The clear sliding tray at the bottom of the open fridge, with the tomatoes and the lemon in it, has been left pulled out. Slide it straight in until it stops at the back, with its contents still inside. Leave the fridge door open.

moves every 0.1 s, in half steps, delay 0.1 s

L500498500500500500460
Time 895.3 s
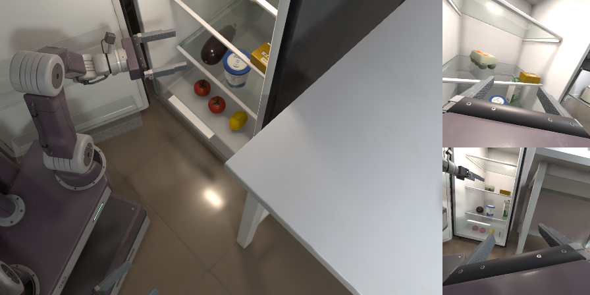C567 R451800283569507572567457440110e407731231 L473761433595507530530494405110e403705376

L503502499500500504460
L510508497501502509460
L520518493501504515500
L527526491500504523500
L532534489499504530460
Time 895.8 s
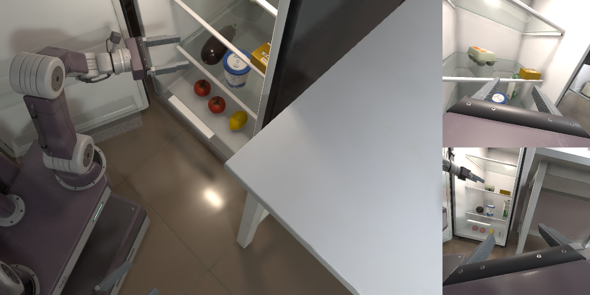C567 R451800283569507572567457440110e407732231 L476764432595515528529497404071e404705374

L535542488501506532460
L535550488500506534460
L535558486497504535470
L531568482495502535500
L523580479491498535500
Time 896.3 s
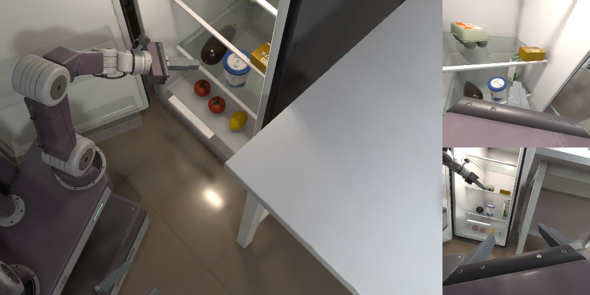C567 R451800283569507572567457440110e407732231 L486778428587543523524504403000e406704371

L511592476486494531500
L497600475483490528500
L484604475480486524500
L474602473478484519500
L467600475477482517500
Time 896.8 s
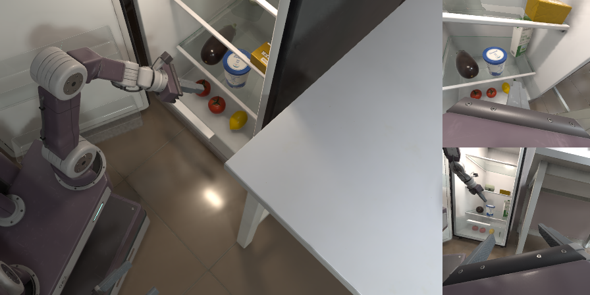C567 R451800283569507572567457440110e407732231 L486803422571567521532496405000e414706377

L464600478477480515500
L460598481477480515500
L460598482478478513500
L461598483479478511500
L464598488479476509500
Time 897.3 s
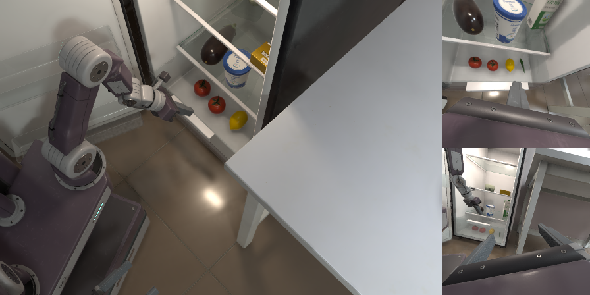C567 R451800283569507572568457440110e407732231 L476830417558579517550482415000e424714389

L469590492483476511500
L475580497488478508500
L483562500492484505500
L489542502494488504500
L495522502
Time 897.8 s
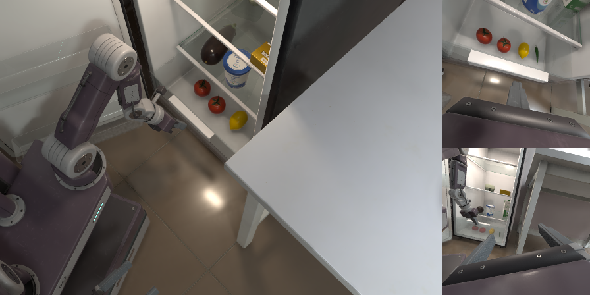C567 R451800283569507572568457440110e407732231 L470852415550585516566475429000e435729403

hold
L500500500500498500500
hold
L498498499500500500500
L503500503
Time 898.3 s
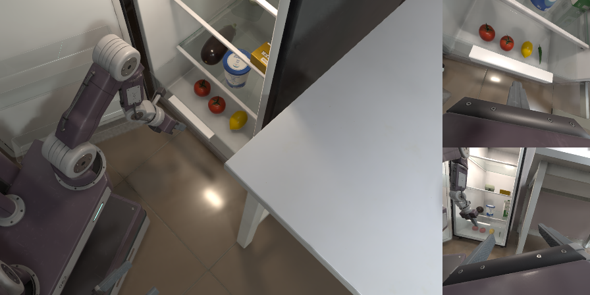C567 R451800283569507572568457440110e407732231 L470854416549586517568475431000e437732404

L511504511
L518504515503500499500
L521500519
L521498519503498499500
L520498520504498500500
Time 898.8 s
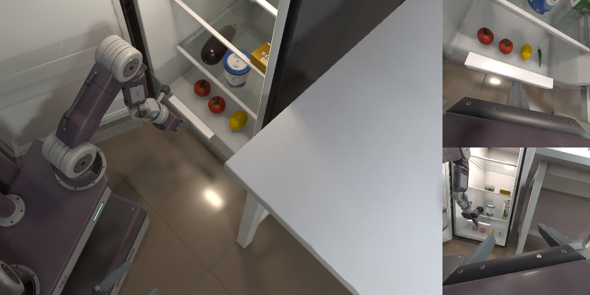C567 R451800283569507572567457440110e407732231 L473855419549585518568476430000e438733405

L528498528505498498500
L536500535505498498500
L542500542508498497500
L547498546508500497500
L551498552508498497500
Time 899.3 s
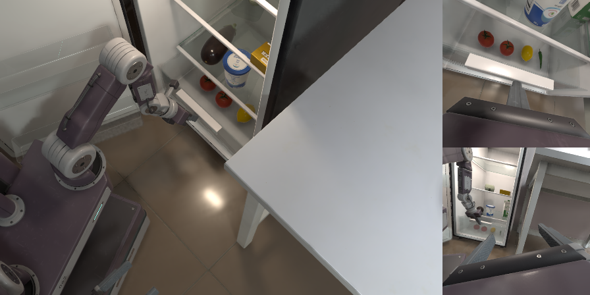C567 R451800283569507572567457440110e407732231 L481855427549584522568478430000e440735404

L551498552510498497500
L548498548510498497500
L543496544508498497500
L537496538507498498500
L529496530
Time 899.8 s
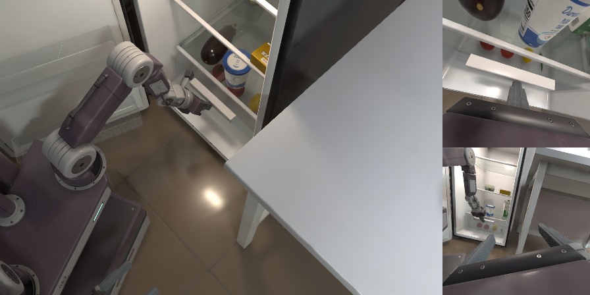C567 R451800283569507572567457440110e407732231 L493855438550582528569482430000e444739404

L523496524505500498500
L518496520
L515496516503500497500
L512496513
L510496512
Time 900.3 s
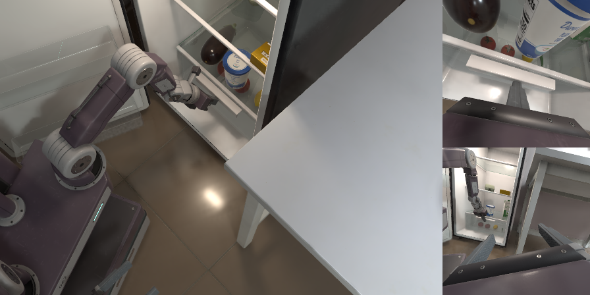C567 R451800283569507572567457440110e407732231 L498855443550582529569484429000e446741405

L514496514
L513496516503498497500
hold
R500498500
hold
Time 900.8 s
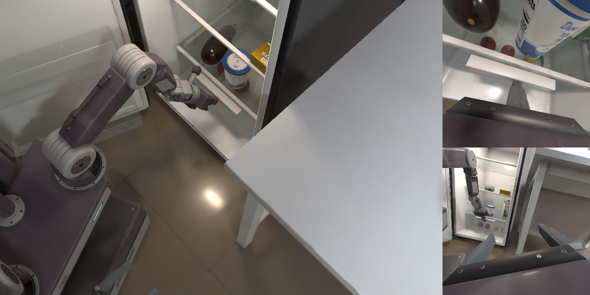C567 R451800283569507572567457440110e407732231 L498855443549582529569484429000e446742404

hold
hold
L512496513504498495540
L498494499501500496540
L484492481499502497540
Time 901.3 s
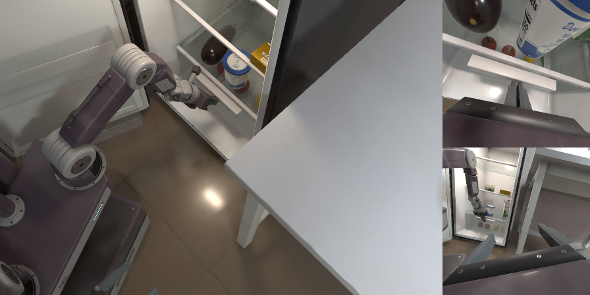C567 R451800283569507572567457440110e407731231 L497855443549582529570484430004e446741405

L459488450494502498540
R498500499 L436478437492502499540
L429464432491502501537
L434458436491502501500
L448464450491502501500
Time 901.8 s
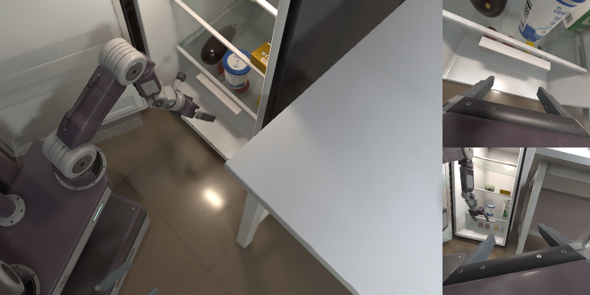C567 R451800283569507572567457440110e407732231 L484849430550583524568480430110e440733402

L466474466
L481486482
L494494493497500501500
hold
hold
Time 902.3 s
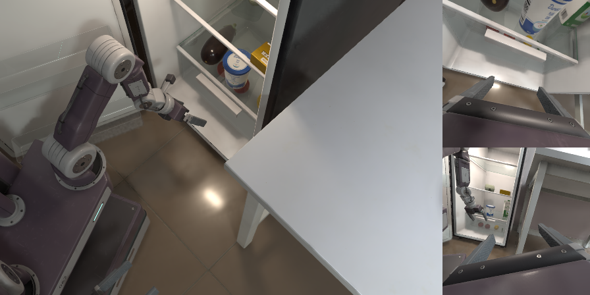C567 R451800283569507572568457440110e407732231 L478845424549584521568477430110e435725399

hold
hold
L498498499
hold
hold
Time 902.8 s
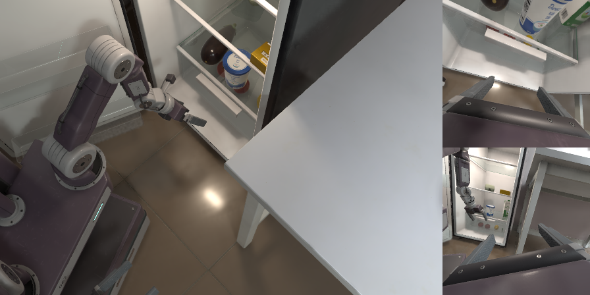C567 R451800283569507572568457440110e407731231 L478845424549584521568477430110e435725399

L500498500
hold
hold
hold
hold
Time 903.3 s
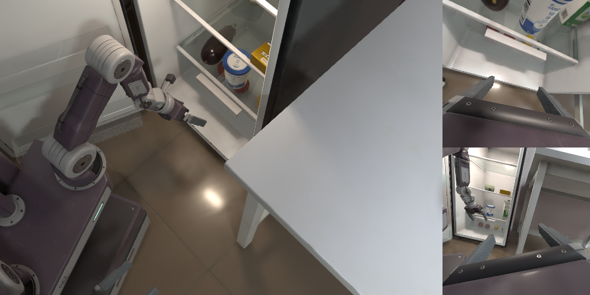C567 R451800283569507572567457440110e407731231 L478845424549584521568477430110e435725399

hold
hold
hold
hold
hold
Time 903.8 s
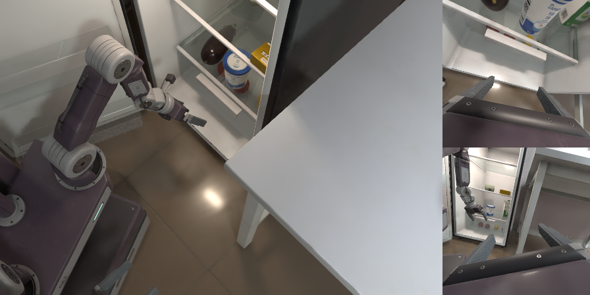C567 R451800283569507572567457440110e407731231 L478845424549584521568477430110e435725399

hold
hold
hold
hold
hold
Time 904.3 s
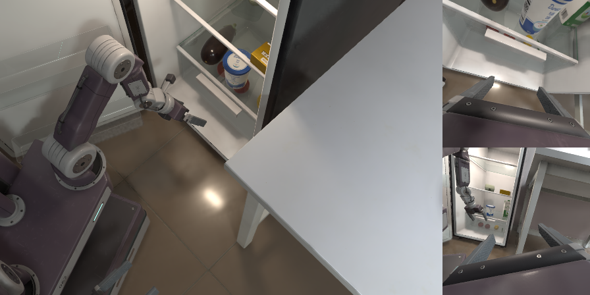C567 R451800283569507572567457440110e407731231 L478845424549584521568477430110e435725399

done
